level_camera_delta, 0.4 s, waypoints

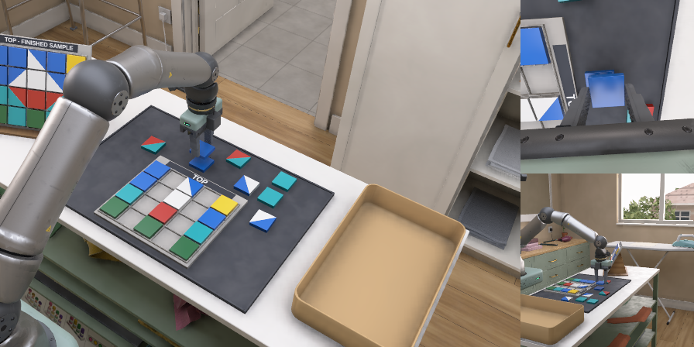R -84 899 1000, 0 100 1, 51 -1 86, 45. Base. Camera 1818, 5 70 71, 100 -7 0

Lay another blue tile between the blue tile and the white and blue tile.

R446504432499502500494 B500500500
